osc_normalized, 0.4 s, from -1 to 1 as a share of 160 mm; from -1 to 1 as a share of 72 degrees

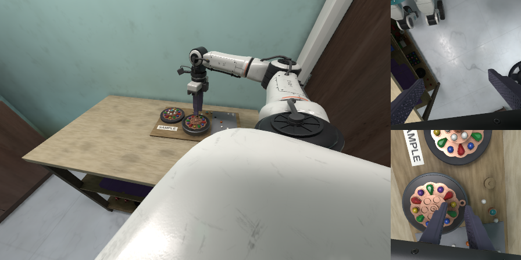R 378 -583 87, 0 1 -100, 5 -100 -1, 35. L 417 308 455, 0 0 -100, 0 100 0, 128. Base. Head -61 43. Camera 110 -72 484, 36 -64 -68, -87 -49 0

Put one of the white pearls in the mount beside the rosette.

[0.106, -0.385, -0.093, 0.003, -0.001, -0.060, 0.69, 0.000, 0.000, 0.000, 0.000, 0.000, 0.000, -1.00, 0.000, 0.000, 0.000, 0.000, 0.000]
